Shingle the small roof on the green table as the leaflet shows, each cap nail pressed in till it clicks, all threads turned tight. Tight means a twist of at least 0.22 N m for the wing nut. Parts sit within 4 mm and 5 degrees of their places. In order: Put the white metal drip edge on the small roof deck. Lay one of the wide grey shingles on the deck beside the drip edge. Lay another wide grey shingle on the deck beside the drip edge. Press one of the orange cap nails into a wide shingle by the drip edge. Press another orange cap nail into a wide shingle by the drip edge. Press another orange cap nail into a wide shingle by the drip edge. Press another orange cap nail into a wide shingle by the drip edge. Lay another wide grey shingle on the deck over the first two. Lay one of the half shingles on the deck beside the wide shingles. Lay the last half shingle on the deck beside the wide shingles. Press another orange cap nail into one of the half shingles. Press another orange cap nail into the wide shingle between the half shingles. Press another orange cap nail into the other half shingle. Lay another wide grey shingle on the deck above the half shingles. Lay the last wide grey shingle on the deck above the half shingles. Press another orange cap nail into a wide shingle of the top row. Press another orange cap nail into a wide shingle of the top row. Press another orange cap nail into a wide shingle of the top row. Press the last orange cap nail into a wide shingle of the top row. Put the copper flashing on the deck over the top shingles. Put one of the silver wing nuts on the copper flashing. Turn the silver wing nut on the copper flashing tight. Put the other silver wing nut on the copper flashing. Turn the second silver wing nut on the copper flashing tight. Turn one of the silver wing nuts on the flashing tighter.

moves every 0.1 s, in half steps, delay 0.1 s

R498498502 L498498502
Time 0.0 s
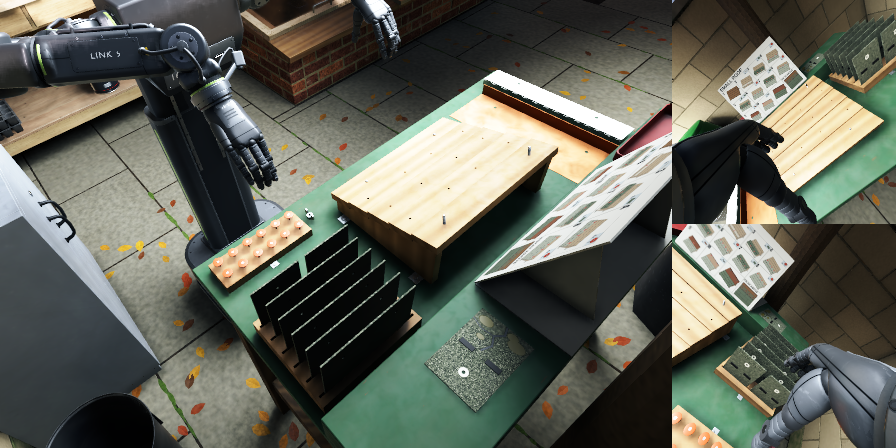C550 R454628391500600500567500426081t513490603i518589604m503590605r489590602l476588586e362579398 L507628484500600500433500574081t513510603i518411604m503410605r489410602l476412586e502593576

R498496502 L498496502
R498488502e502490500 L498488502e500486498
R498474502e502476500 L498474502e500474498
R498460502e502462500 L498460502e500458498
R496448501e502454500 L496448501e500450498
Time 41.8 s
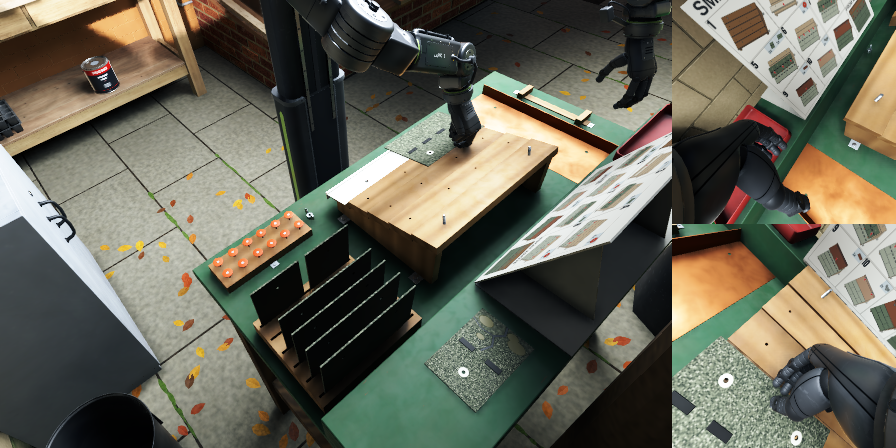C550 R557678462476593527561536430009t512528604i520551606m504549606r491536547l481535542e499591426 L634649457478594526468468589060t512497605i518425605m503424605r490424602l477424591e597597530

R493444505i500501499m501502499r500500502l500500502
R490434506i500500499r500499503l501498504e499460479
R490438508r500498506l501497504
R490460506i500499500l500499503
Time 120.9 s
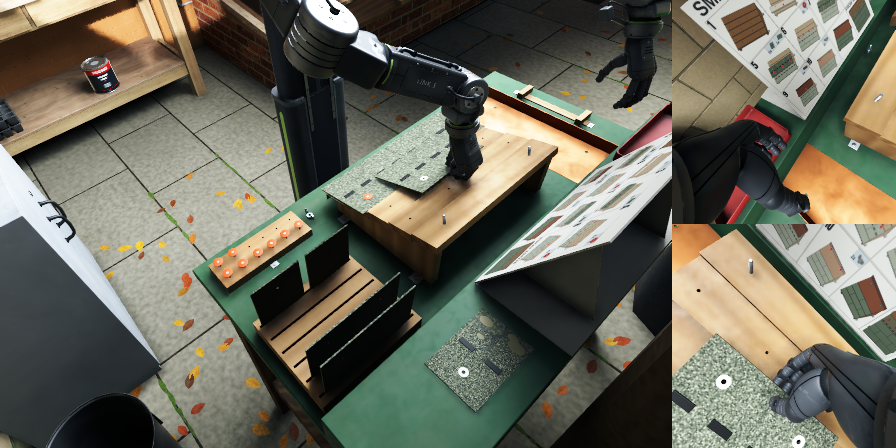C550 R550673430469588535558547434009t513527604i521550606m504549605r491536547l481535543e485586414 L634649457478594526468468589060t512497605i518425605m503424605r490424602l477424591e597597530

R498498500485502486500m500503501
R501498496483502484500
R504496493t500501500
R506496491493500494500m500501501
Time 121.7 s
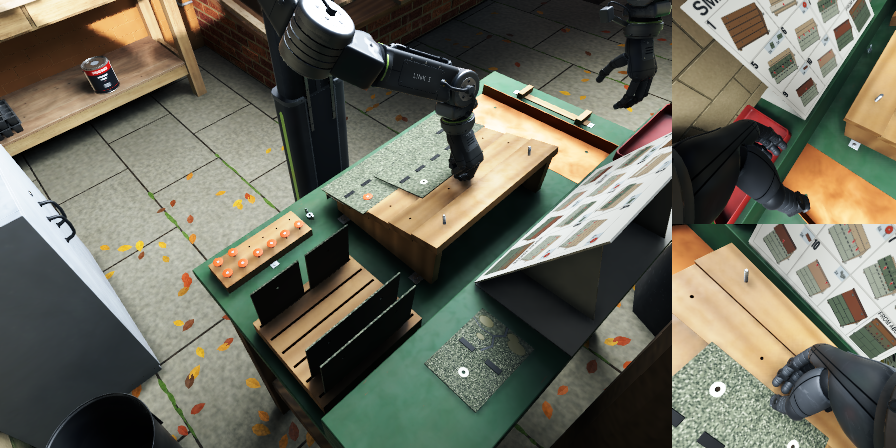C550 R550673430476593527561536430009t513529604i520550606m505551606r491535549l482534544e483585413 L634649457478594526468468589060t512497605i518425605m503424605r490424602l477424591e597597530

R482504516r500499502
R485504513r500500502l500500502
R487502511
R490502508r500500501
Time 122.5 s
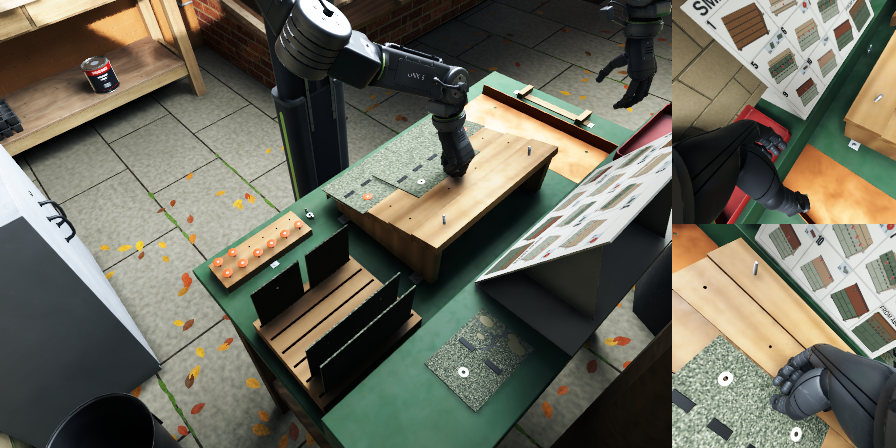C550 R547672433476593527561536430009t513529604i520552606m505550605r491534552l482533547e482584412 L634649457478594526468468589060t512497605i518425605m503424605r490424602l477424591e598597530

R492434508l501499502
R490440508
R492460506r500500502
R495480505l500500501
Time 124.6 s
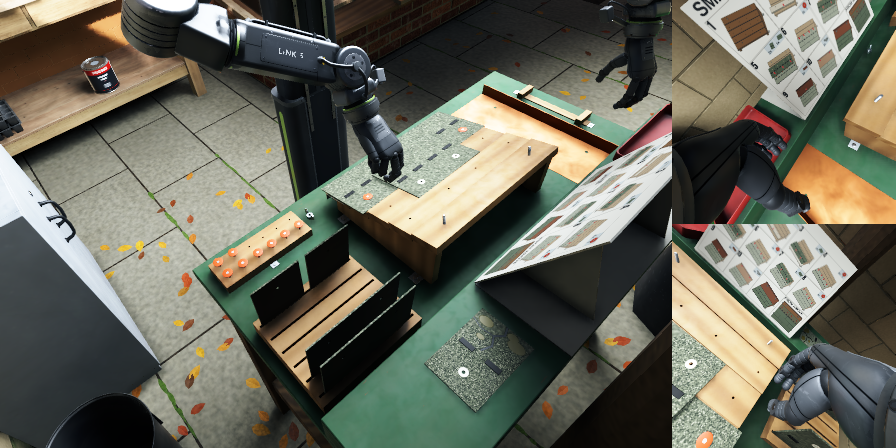C550 R505649402496600505566507425019t513523604i520555605m505556605r492534555l482533550e422567409 L634649457478594526468468589060t512497605i518425605m503424605r490424602l477424591e598597530

R397508409e411498548
R404520407495502497500e434502540
R417530412
R433534425
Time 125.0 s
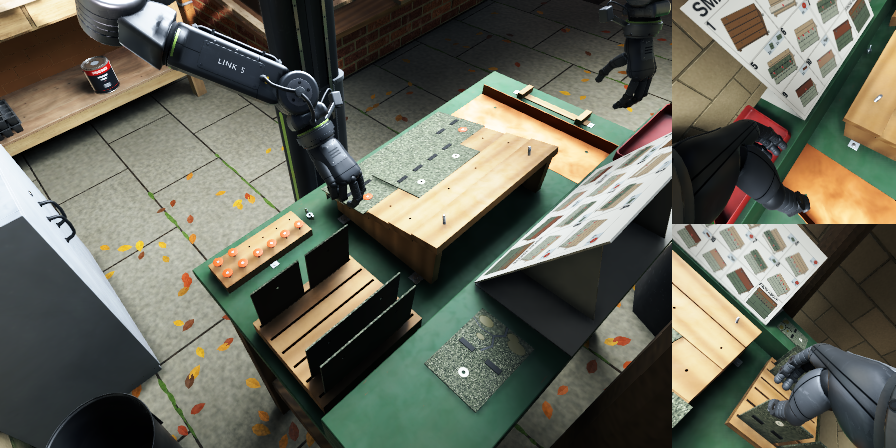C550 R488650386500600501566501425019t513523604i520555605m505556605r492534555l482533550e408567417 L634649457478594526468468589060t512497605i518425605m503424605r490424602l477424591e597597529

R456534449498500500500
R476528472
R490518492
hold
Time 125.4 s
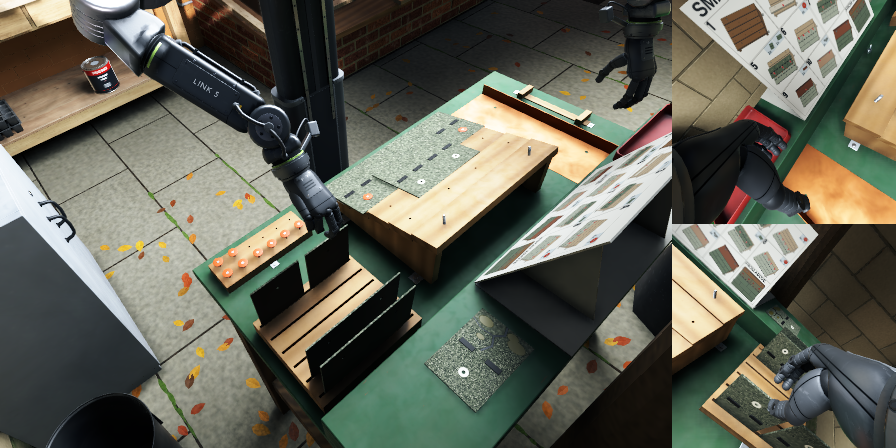C550 R481656377500600500566500425019t513523604i520555605m505556605r492534555l482533550e408568417 L634649457478594526468468589060t512497605i518425605m503424605r490424602l477424591e597597529

hold
hold
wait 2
R502498502
R503498503
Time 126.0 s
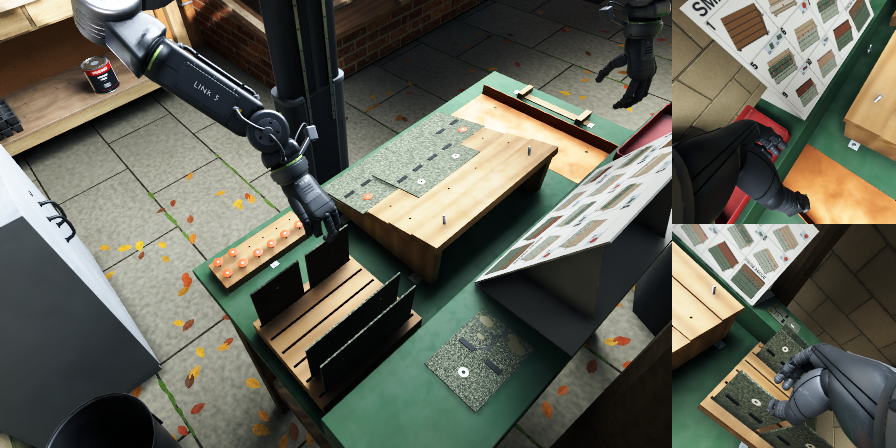C550 R481657377500600500566500425019t513523604i520555605m505556605r492534555l482533550e408568417 L634649457478594526468468589060t512497605i518425605m503424605r490424602l477424591e597597529

hold
hold
hold
R500506502502500500500
R500514502
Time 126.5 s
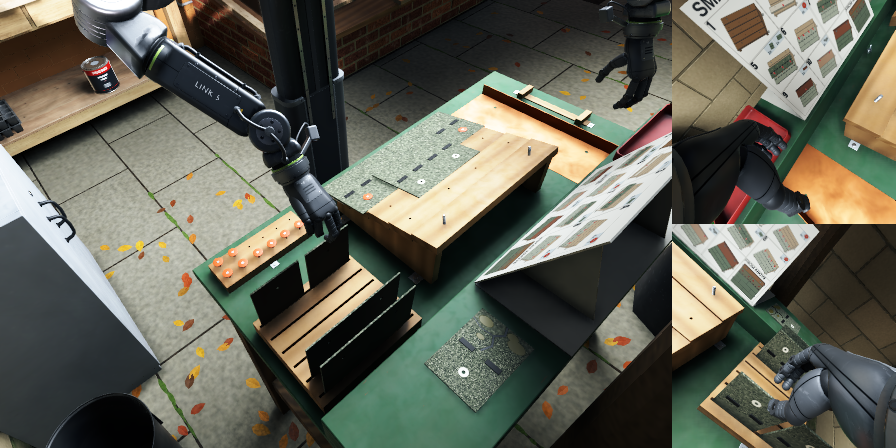C550 R481657377500600501566500425019t513523604i520555605m505556605r492534555l482533550e409568416 L634649457478594526468468589060t512497605i518425605m503424605r490424602l477424591e597597529

R502526500505500503500
R502532498505500505500
R502532498505500505500
R502526498505500505500t500502500i500497500m500497500
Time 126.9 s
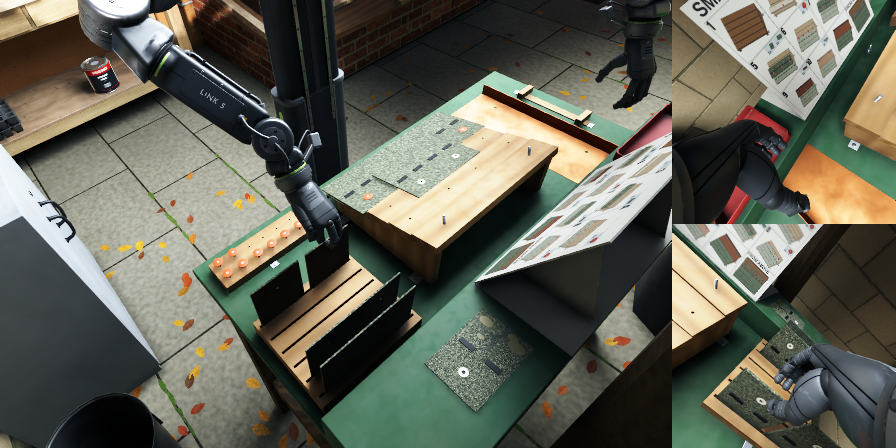C550 R481663377497600504566504425019t513523604i520555605m505555605r492534555l482533550e412570414 L634649457478594526468468589060t512497605i518425605m503424605r490424602l477424591e597597529

R502518500t500504500i500494500m500495500
R502510502m500495500
Rt500504500i500494500m500495500
Rt500503500i500494500m500495500
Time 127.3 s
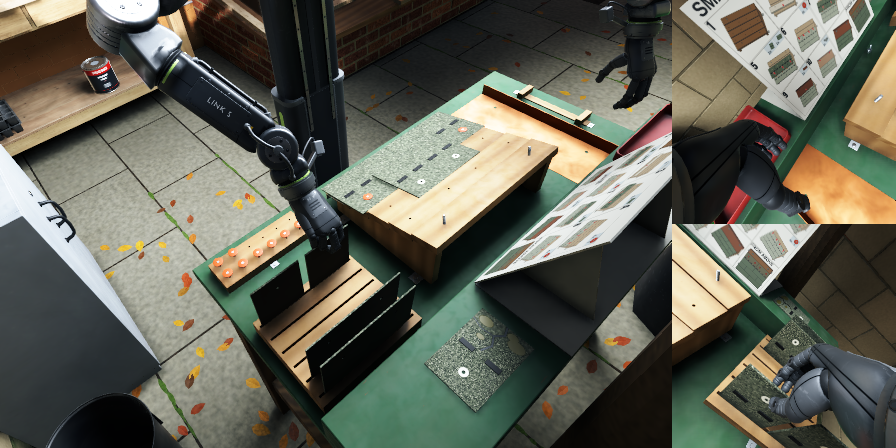C550 R482665377496600505565506425009t513528604i520549606m505550605r492534555l482533550e414570413 L634649457478594526468468589060t512497605i518425605m503424605r490424602l477424591e597597530

Rt500503500i500494500m500495500
Rt500503501i499494500m500495500
Rt500504501m500495500
Rt500504500m500496500
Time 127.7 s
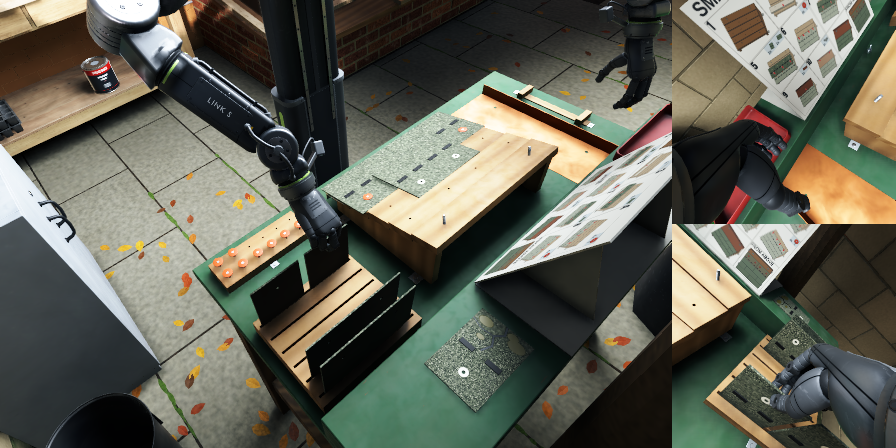C550 R482665377496600505565506425001t513530605i520543606m505544606r492534555l482533550e414570413 L634649457478594526468468589060t512497605i518425605m503424605r490424602l477424591e597597530

R500490502t501508497i499495498m500497498
R500480502t502521490i497489495m499492494r500500498l500501499
R500458500t504532482i495483491m498486490l501500498
R502440500t505533480i495482491m498485490r500500497
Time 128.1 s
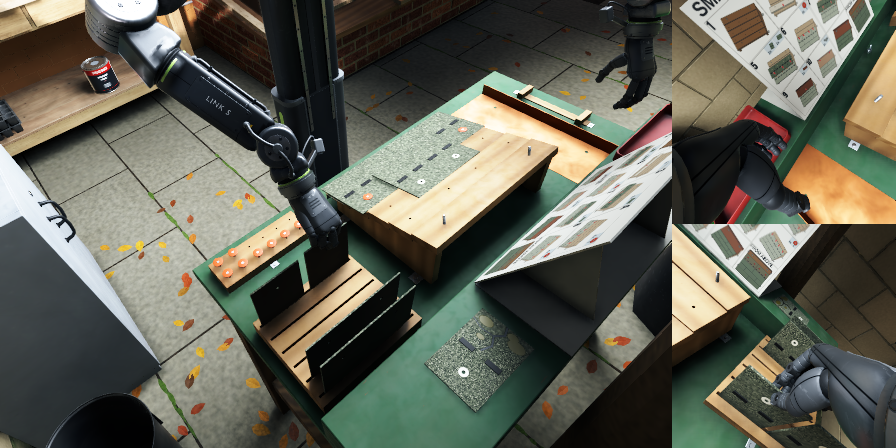C550 R482662376496600505565506425000t513533604i520542605m505543604r492534554l482533549e413569414 L634649457478594526468468589060t512497605i518425605m503424605r490424602l477424591e597597530

R510418510498500498500t505533481l501500498
R518404518497500497500i494482491r500500498l501500498
R530390531495500497500t505532481i495481490r500500498
R538386541495500497500r500500498l500500498
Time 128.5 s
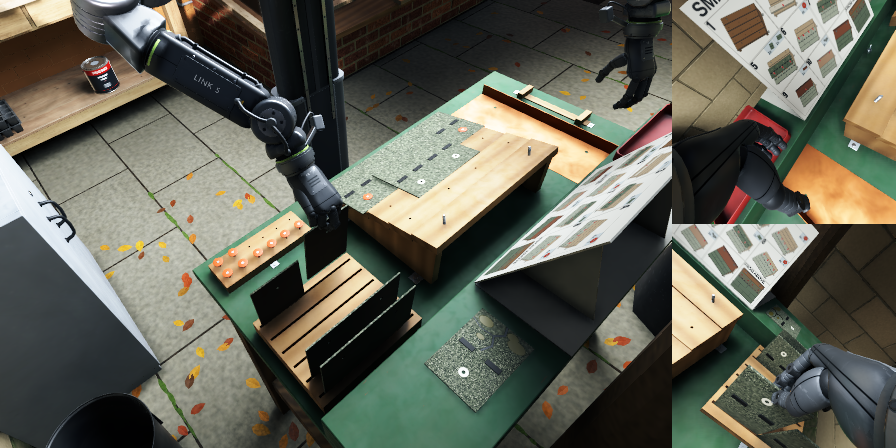C550 R485644379498600502565503424000t513533604i520542605m506543604r492534551l483533546e407566417 L634649457478594526468468589060t512497605i518425605m503424605r490424602l477424591e597597530

R547396554497500497500
R555414564r500500498l500500498
R566442580502500500500
R576466593503500503500
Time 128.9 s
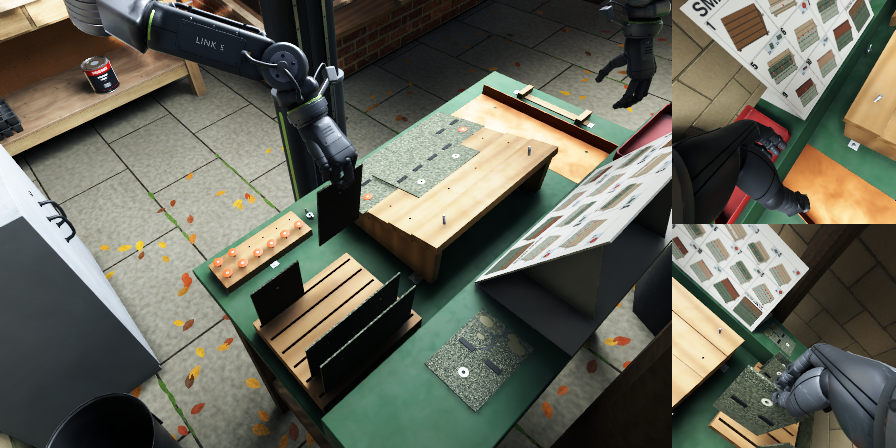C550 R495631390499600501565502424000t513533604i519542605m506543604r492534549l482533544e407564417 L634649457478594526468468589060t512497605i518425605m503424605r490424602l477424591e597597529

R583486605507500506500r500501498l500501499
R587494608507500506500e599492444
R588502608511500507500e619490445
R589510606510498508500e635488448
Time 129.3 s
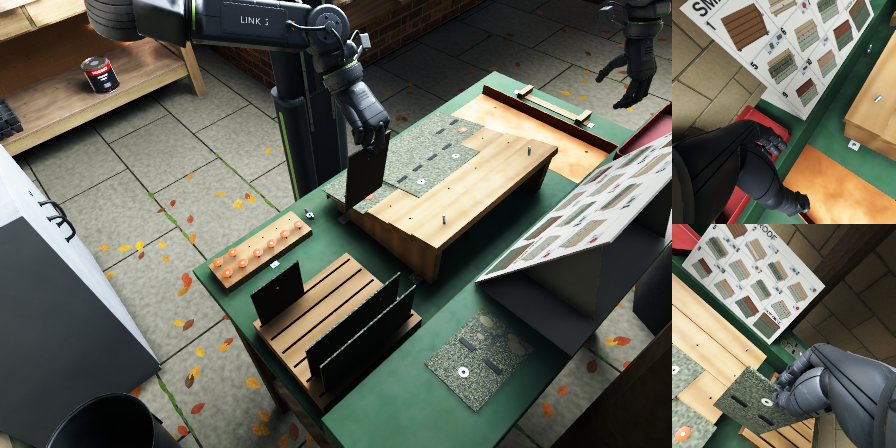C550 R507630406496600505565507424000t513533604i519542605m506543604r492535548l482534543e422563409 L634649457478594526468468589060t512497605i518425605m503424605r490424602l477424591e597597529

R592516603514498511500e649498458
R592522601515500514500e655502467
R595526599517500514500e660500481
R595526599517500514500e665494494
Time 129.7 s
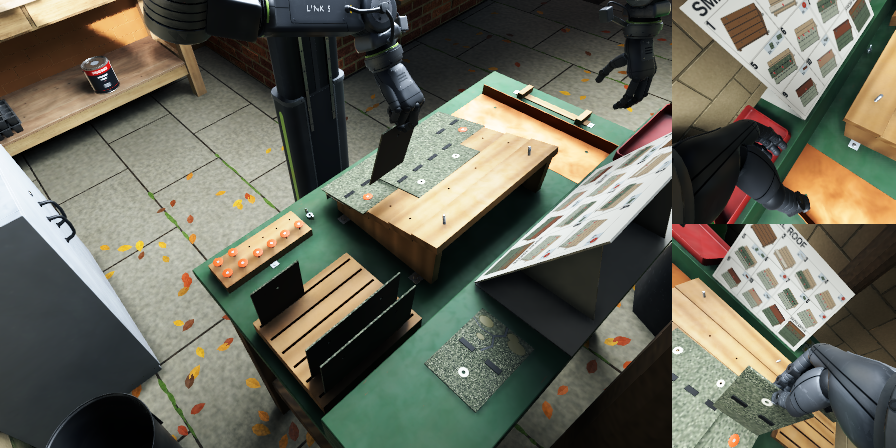C550 R525634425487598515564520426000t513533604i519542605m506543604r492535548l482534543e447563403 L634649457478594526468468589060t512497605i518425605m503424605r490424602l477424591e598597530

R595526597517500514500e663488512 Le497496495
R593526597515500514500e656494525
R593526597516500512500e649490538
R593526597516500512500e641502548
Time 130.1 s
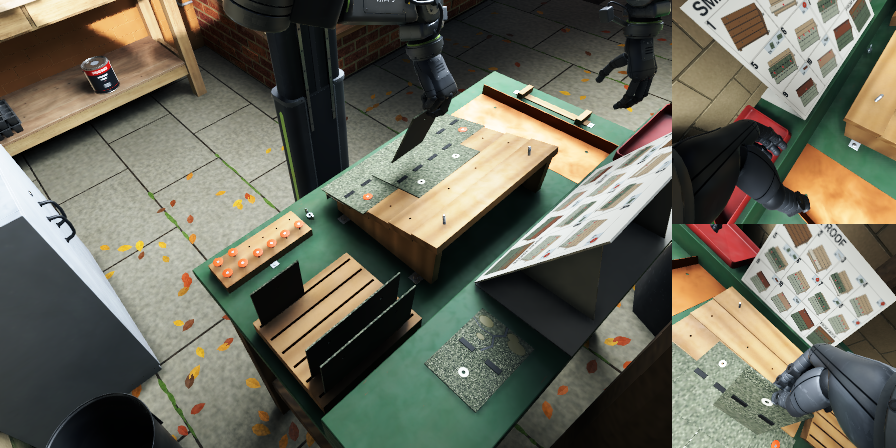C550 R541639442478595524562532428000t513533604i519542605m506543604r492535548l482534543e475561406 L634649457478594526468468589060t512497605i518425605m503424605r490424602l477424591e597597530

R593526597518500512500e627518555
R593528597518500512500e614534560
R593528597518500512500e607542569
R590528592516500512500e600544576
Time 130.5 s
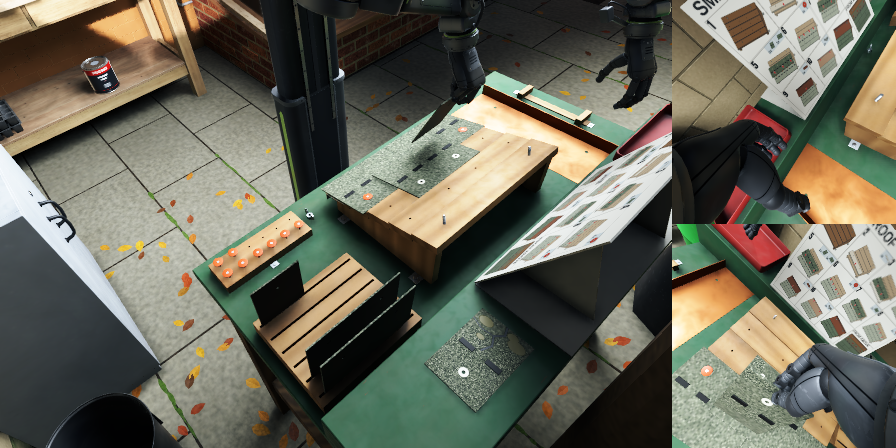C550 R555643456472590532559543431000t512533604i519542605m506543604r492535548l482534543e496565417 L634649457478594526468468589060t512497605i518425605m503424605r490424602l477424591e597597530

R578532581514500509500
R561536565513500507500e560556563
R538534541e534556542
R518530522504500501500e515548526
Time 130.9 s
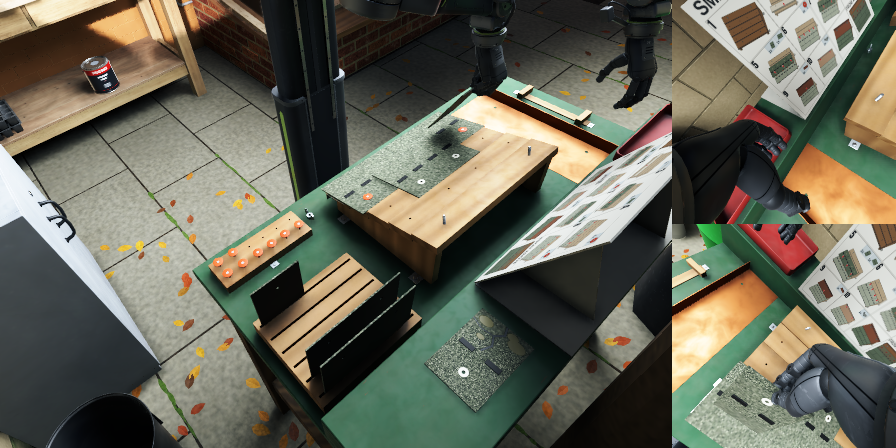C550 R567650469466586539556552435000t512533604i519542605m506543604r492535548l482534543e508573428 L634649457478594526468468589060t512497605i518425605m503424605r490424602l477424591e597597530

R505520507e502532511
hold
hold
hold
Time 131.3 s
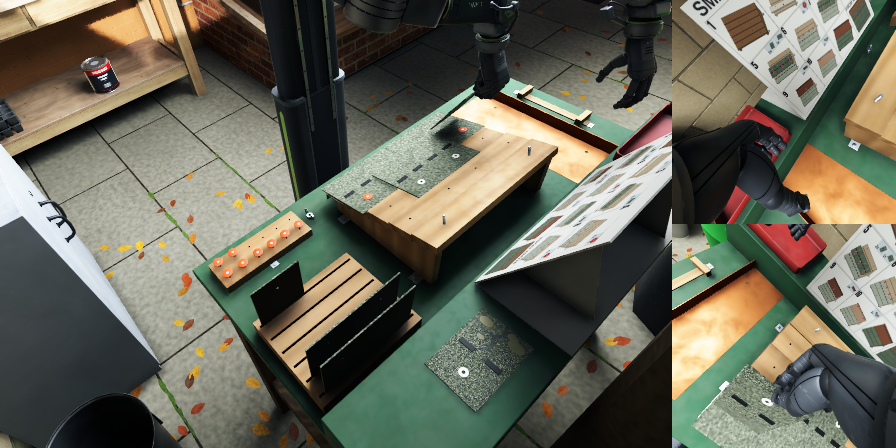C550 R568652470466586539556552435000t512533604i519542605m506543604r492535548l482534543e508577429 L634649457478594526468468589060t512497605i518425605m503424605r490424602l477424591e597597530

hold
R496498499
hold
R493498496
hold
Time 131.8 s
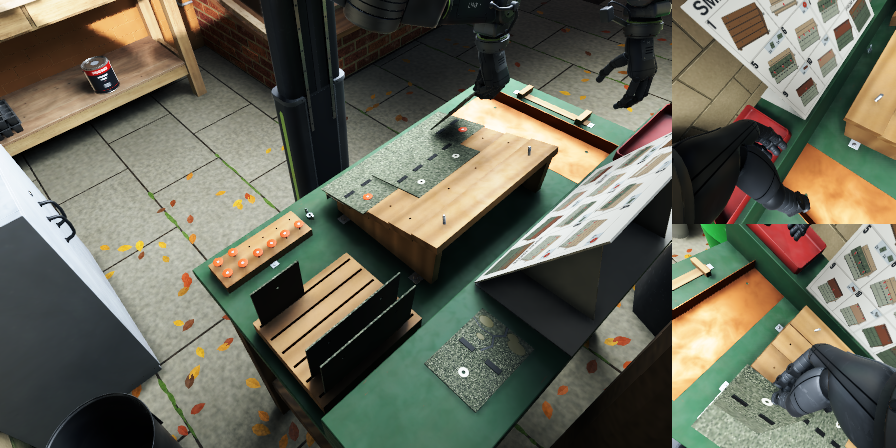C550 R568652470466586539556551435000t512533604i519542605m506543604r492535548l482534543e508577429 L634649457478594526468468589060t512497605i518425605m503424605r490424602l477424591e597597530

hold
hold
hold
R498500498
R501504496500502500500
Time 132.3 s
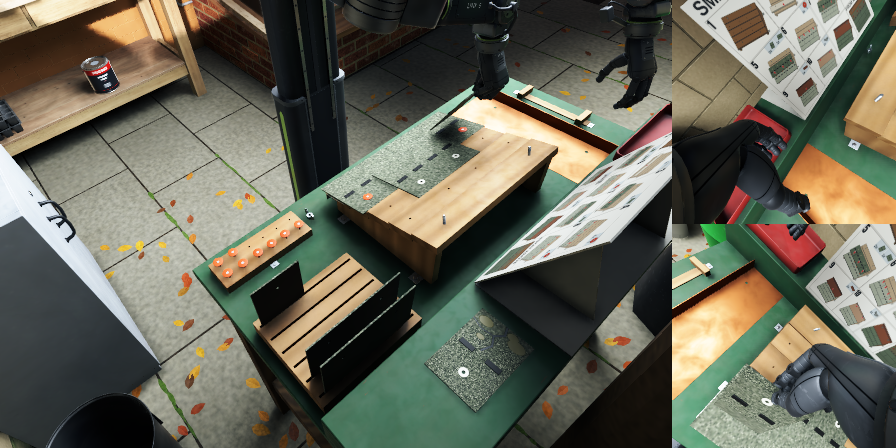C550 R568652469466586539556551435000t512533604i519542605m506543604r492535548l482534543e507577429 L634649457478594526468468589060t512497605i518425605m503424605r490424602l477424591e597597530

R504510493498506498500
R506514491498508498500
R506512491498508498500i495482491m498486492r500501499l500501500
R504510493498506498500
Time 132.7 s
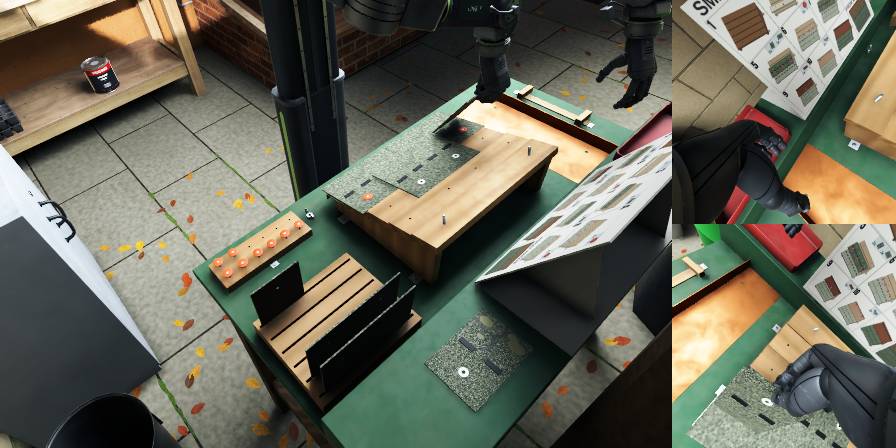C550 R569654467469586540554550432000t513533604i520542606m506543605r492535547l482534543e508578429 L634649457478594526468468589060t512497605i518425605m503424605r490424602l477424591e597597530

hold
hold
hold
hold
hold
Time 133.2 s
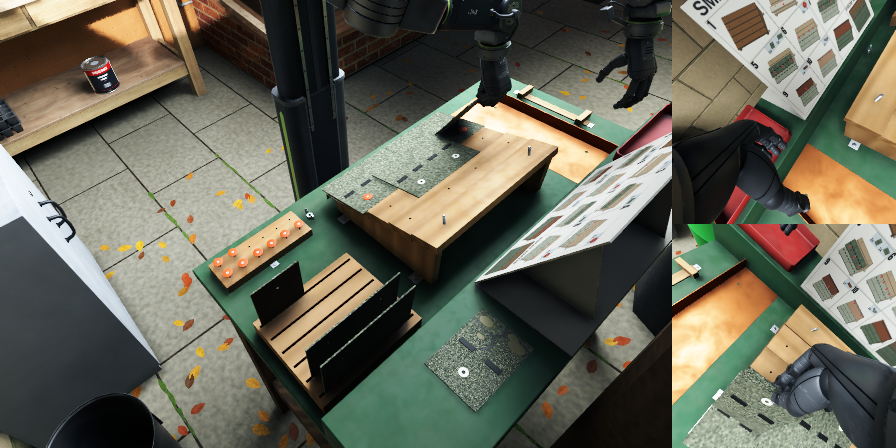C550 R570655467470587539553550432000t512533604i520542606m505543605r492536547l482535543e508579429 L634649457478594526468468589060t512497605i518425605m503424605r490424602l477424591e597597530

hold
R500498502
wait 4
R499502496t504526487i496486493m499489494r499501500l500501499
R504508491500500498500t503520491i497489495m499492496e497518503
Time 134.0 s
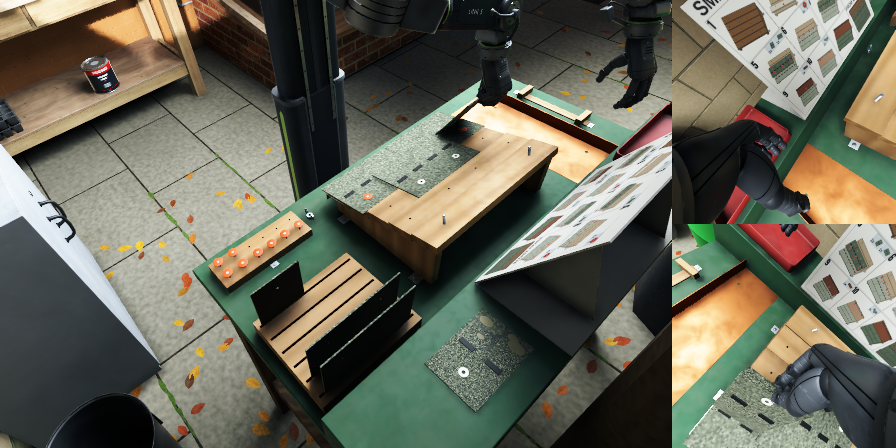C550 R570655467470587539553550432000t512533604i520542606m505543605r492536547l482535543e508579430 L634649457478594526468468589060t512497605i518425605m503424605r490424602l477424591e597597530

R512518482t503516493i498491496m500494497e494532507
R518526475t502512495i498493497m501496498e495544513
R521534470t502510496i497495498m500496498e498552520
R523542468t501509497i498495498e500554527
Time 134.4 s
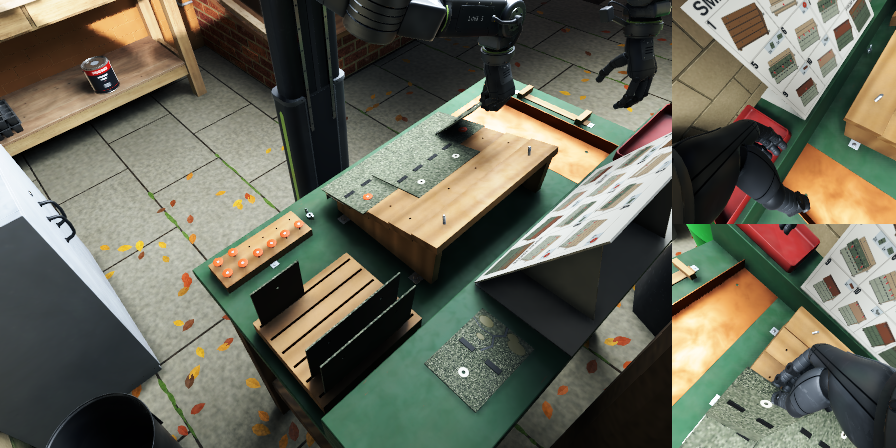C550 R573658464470587540554550432000t513533604i521543606m506544605r491536547l481536542e507585431 L634649457478594526468468589060t512497605i518425605m503424605r490424602l477424591e597597530

R522548468t501507498e503552531
R521552472t501506498m500496498e506546536
R518552475i498495498l500499501e508544539
R515550481t501506498e507540541
